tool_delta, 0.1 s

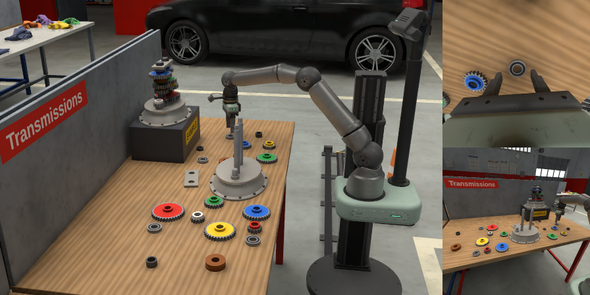R 29 812 2137, 0 100 0, -24 0 97, 61. Camera 863, -1 39 92, 100 2 0

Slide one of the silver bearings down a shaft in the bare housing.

R500502517
